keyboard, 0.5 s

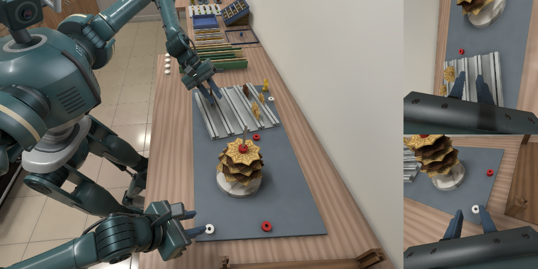R -34 541 212, 61 69 39, 55 0 -84, 35. L 29 485 626, 56 78 -29, -80 60 6, 24. Base. Camera 635, -3 73 68, 100 4 0

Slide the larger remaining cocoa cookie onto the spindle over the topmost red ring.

R> a1 f22 s9 L> a5 f1 w69 i5 q7 j19
